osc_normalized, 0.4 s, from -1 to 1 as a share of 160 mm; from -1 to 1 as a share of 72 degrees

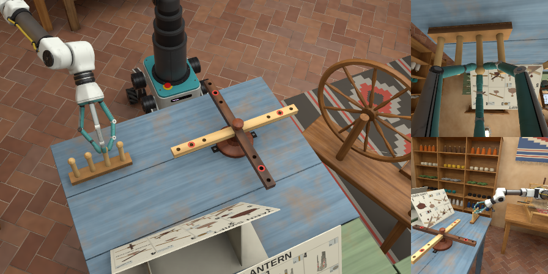R 661 -450 109, 77 -3 -64, 36 85 38, 17, tips 0 -14 199, 13 8 199, -14 8 199. Base. Camera 1384 -469 1187, -50 25 -83, 38 92 5

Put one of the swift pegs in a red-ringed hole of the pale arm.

[0.001, 0.002, 0.071, 0.000, 0.000, 0.000, 0.98, 0.000, 0.000, 0.000, -0.009, 0.001, 0.001, 0.006, -0.003, 0.004, 0.000, 0.000, 0.000]
